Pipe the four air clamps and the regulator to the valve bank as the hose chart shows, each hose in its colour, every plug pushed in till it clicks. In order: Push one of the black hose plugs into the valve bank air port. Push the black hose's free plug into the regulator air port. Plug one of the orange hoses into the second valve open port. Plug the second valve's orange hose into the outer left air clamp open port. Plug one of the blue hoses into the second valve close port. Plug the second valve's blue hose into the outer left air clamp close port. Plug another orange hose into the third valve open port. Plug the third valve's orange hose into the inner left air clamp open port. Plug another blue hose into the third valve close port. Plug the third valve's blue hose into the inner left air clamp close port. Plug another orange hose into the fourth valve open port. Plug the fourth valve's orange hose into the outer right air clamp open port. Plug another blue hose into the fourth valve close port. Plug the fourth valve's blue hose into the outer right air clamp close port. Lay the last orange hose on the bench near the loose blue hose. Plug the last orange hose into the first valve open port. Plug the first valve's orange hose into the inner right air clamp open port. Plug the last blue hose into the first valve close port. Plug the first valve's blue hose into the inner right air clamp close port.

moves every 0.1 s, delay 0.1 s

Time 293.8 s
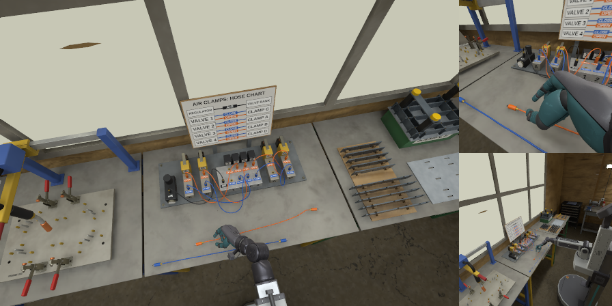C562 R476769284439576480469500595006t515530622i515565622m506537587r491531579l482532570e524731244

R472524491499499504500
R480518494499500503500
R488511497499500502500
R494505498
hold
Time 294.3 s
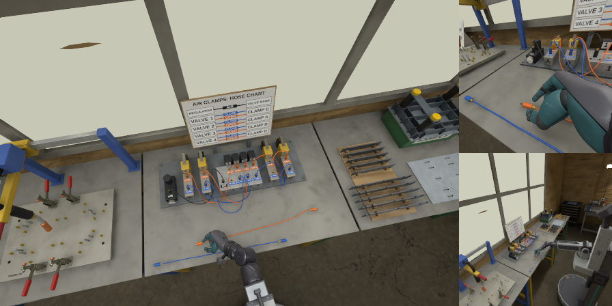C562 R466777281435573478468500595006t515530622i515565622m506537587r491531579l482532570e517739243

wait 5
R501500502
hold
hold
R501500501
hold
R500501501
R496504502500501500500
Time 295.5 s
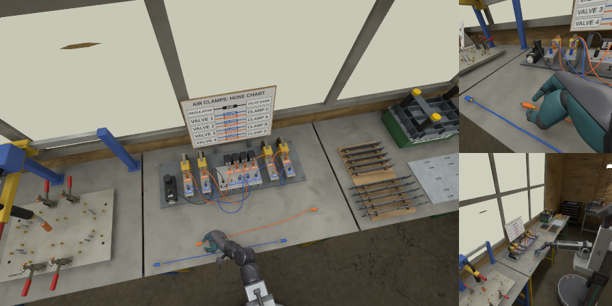C562 R466778281435573478468500595006t515530622i515565622m506537587r491531579l482532570e517739243

R492508504501503500500
R487513506501504501500
R485516506501504501500
R490516505
R496514502
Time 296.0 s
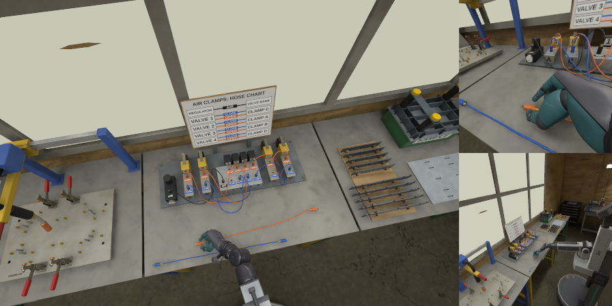C562 R460783283434573483473499596006t515530622i515565622m506537587r491531579l482532570e512745243

R499511501500501500500
R500509501
R501507501
R501505501
R500504501t498501500i500502500
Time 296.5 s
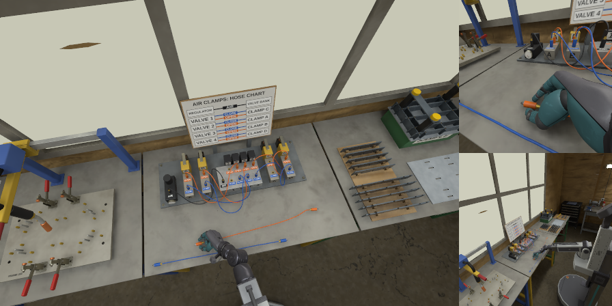C562 R460788284433573483474499597005t518531621i516565623m506537587r491531579l482532570e511748243

Rt498509498i501494499m500499498r500500497l501500499
Rt499516494i502485496m500498496r500499496l501499497
R499504500t499519493i502481495m500498496r500499496l502499496
Rt499510496i501488497m501498496r500499496l502499496
Rm501498496r500499496l502500496
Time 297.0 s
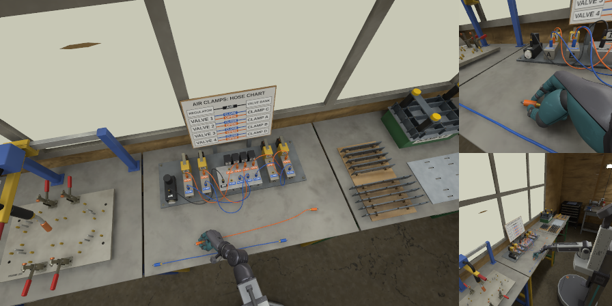C562 R460788284433573484475498597000t517539619i517562622m506534582r492530575l483531566e511749243

Ri501487497m500499496r500499496l501499496
Rt499509497m500499496r500499496l501499496
Rt499511496i501486496m500499496r500499496
Rm500499496r500499496l500500498
Rt500511496m500499496r500499496
Rm500499496r500499496l500501499
R500503500
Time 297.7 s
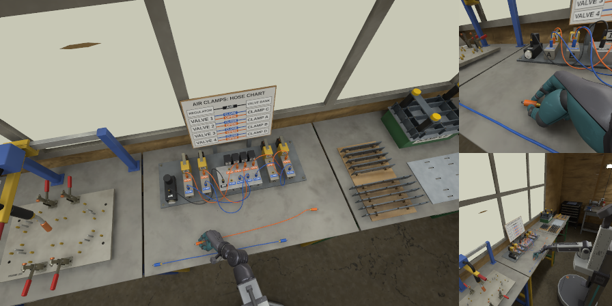C562 R460788284433573484474498597000t517539620i516562622m507532573r492528567l483530559e511749243

R500502500t500510497m500500497r500500497l501501499
R500501501t500509497i502487497l500501499
R500499501m500501498r500500497
R500494500r500501497
R500486500t500508497i501491498l501500500
R501476502502499498500t500505498i500497499
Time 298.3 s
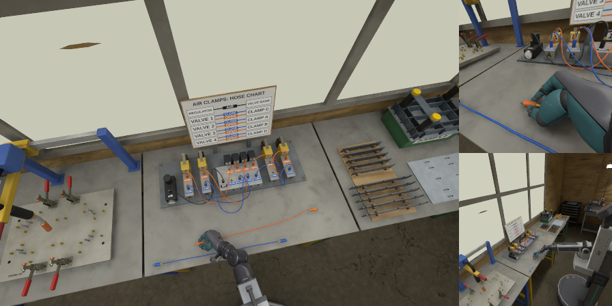C562 R460786284434573483474499597000t516537621i517560622m507532570r492528564l483531557e511746243

R503467504505497493500t500504499i499499500m500500501l501500501
R504461506507496489500m500500502r499501500l501500502
R505459508508495487500t500508498i500494499m500500502l501500503
R507459512509495487500t501509497i501492498l501500502
R509459518510495486500t501511497i501490498m500500499r500500498l500500501
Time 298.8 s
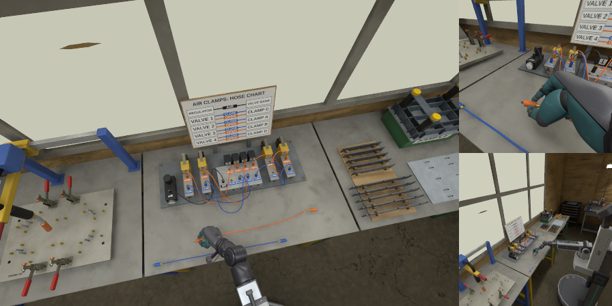C562 R462768286448585488468493594000t516538621i516562622m507532572r492529565l483531558e509725244

R510460523510494486500t501511496i502488497l501500500
R511461525510494485500t501513495i502487497
R512463526510494485500t501511495i502489497m500500499l501500500
R513468528510495485500t502513495i502487497
R514477532511495485500t502515494i502487497
